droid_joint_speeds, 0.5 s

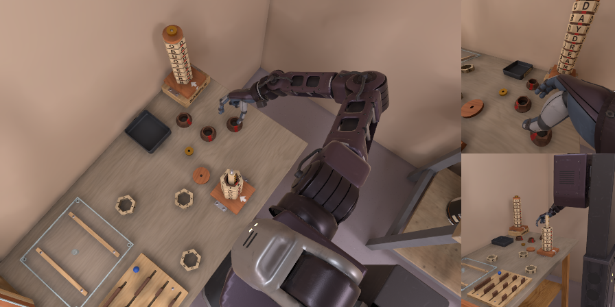R joints 9 74 -45 86 -39 25 142, 405 -329 112, -4 58 -82, 100 6 0, 53, tips 13 6 105, 20 72 105, 6 73 105, -8 34 56, -18 33 50. Torso joints 761. Base. Camera 126 27 1083, 20 -25 -95, -79 -61 0

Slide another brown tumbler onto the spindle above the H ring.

[0.35, -0.49, -0.02, -1.01, -0.16, 0.90, -0.61, 0.33, 0.000, 0.000, 0.000, 0.000, 0.000, 0.000, 0.000, 0.000, 0.000, 0.000, 0.000, 0.000, 0.000, 0.000, 0.000, 0.000, 0.000, 0.000, 0.000]
